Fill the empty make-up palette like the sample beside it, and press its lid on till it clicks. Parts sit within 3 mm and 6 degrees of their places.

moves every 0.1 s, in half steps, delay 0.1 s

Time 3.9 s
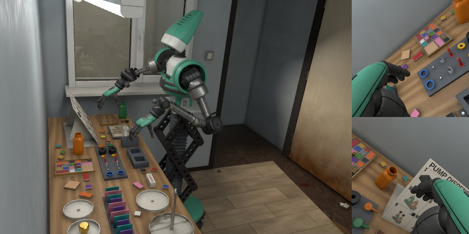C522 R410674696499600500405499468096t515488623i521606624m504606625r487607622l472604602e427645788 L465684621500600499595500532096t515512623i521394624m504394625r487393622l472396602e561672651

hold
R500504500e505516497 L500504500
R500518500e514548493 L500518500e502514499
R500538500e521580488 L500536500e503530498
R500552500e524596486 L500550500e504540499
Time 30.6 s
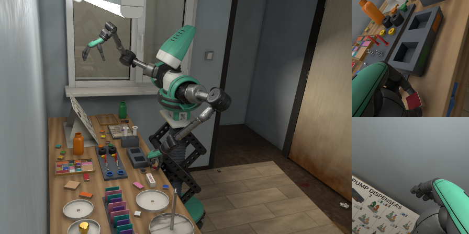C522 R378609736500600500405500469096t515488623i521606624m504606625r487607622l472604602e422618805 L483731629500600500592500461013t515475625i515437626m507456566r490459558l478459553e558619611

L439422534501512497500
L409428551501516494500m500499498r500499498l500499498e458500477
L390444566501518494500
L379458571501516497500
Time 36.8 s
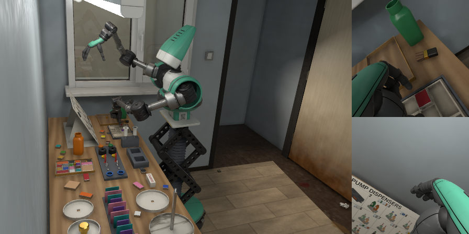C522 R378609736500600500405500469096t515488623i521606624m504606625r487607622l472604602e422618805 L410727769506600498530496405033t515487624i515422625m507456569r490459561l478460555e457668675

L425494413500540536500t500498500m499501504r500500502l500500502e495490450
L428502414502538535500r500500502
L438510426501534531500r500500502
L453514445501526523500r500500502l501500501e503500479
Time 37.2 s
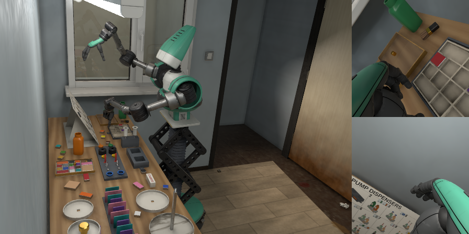C522 R378609736500600500405500469096t515488623i521606624m504606625r487607622l472604602e422618805 L395726753483598499505500400031t515485624i515421625m506457574r490459563l478460558e457667666

L467518462502518518500r500500502e500494486
L481518479501510512500r500500502
L491514489l500501501
L498508497500502500500
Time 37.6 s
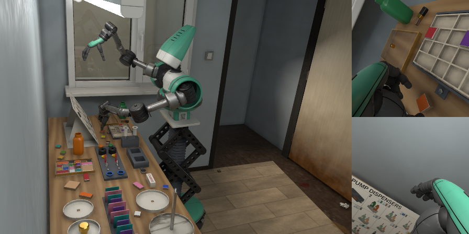C522 R378609736499600500405500469096t515488623i521606624m504606625r487607622l472604602e422617805 L388730746472596502494500400031t515485624i515421625m506457574r490460565l479460559e457667665

L500502500
hold
hold
hold
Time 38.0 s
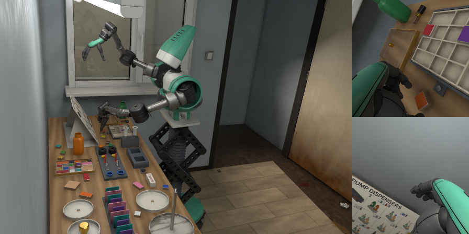C522 R378609736500600500405500469096t515488623i521606624m504606625r487607622l472604602e422617805 L388730746472596503493501400031t515485624i515421625m506457574r490460566l478461560e457667665

L500510500500502500500t499495500i500505500
L501520502500504500500
L501526502499506498500t500495500i500505500
L501520502t500496500i500505500
L501512502498502501500t500496500
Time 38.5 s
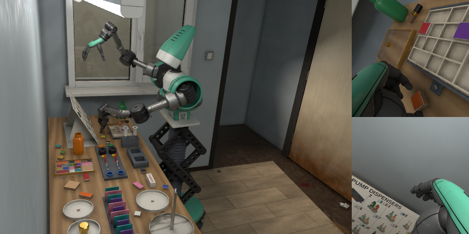C522 R378609736500600500405500469096t515488623i521606624m504606625r487607622l472604602e422617805 L388734746473596503490500400024t515480625i515426625m506457574r490460566l478461560e458669668

L500506500t500496500i500504500
Lt500496500i500505500
Lt500495500
Lt500495500i500505500
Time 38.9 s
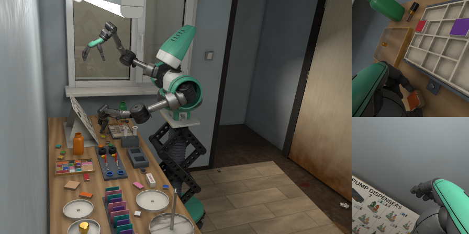C522 R378609736500600500405500469096t515488623i521606624m504606625r487607622l472604602e422617805 L388735746472596502490500401017t515476625i515431625m506457574r490460566l478461560e458669668

Lt500495500i500505500
Lt500499500i500501500
Lt500495499i500504499
Lt501491497i501508497m500500498r500500497l501499498
Lt501488497i501512497m501500497
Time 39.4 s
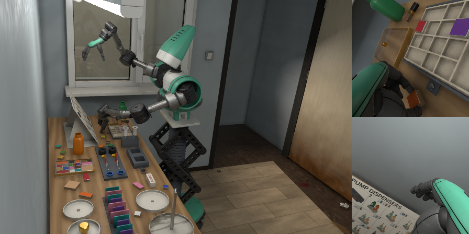C522 R378609736500600500405500469096t515488623i521606624m504606625r487607622l472604602e422617805 L388735746472596502490500401012t515472625i515433625m506457574r490460566l478461560e458669668

Lr500500497l501499497
Lm500500497r500500497
Lt501489497i502511497m500500497l500500498
L503490501m500500497r500500497l500500498
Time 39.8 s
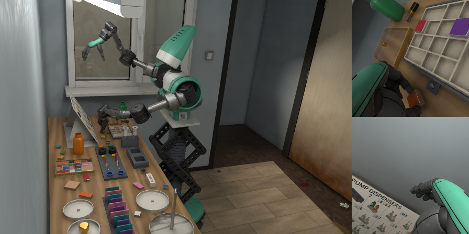C522 R378609736500600500405500469096t515488623i521606624m504606625r487607622l472604602e422617805 L388735746472596502490500401011t515472624i515434625m506457570r490460562l479460556e458669668

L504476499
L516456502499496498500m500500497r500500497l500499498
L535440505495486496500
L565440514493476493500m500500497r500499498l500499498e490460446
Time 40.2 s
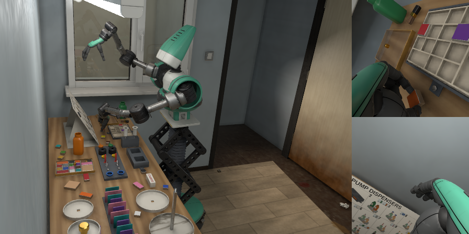C522 R378609736500600500405500469096t515488623i521606624m504606625r487607622l472604602e422617805 L390730746473596502492499400011t515472624i515434625m507457566r491460559l479460554e457666663

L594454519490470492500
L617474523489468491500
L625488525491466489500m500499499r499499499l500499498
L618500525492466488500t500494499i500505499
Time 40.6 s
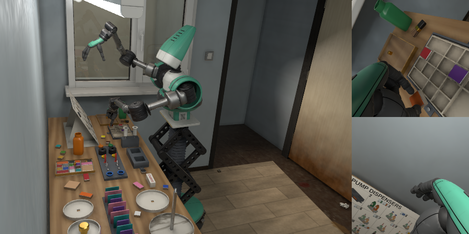C522 R378609736500600500405500469096t515488623i521606624m504606625r487607622l472604602e422618805 L409721749478597490511493401000t516463622i517442623m507457564r491459557l479459552e456661655

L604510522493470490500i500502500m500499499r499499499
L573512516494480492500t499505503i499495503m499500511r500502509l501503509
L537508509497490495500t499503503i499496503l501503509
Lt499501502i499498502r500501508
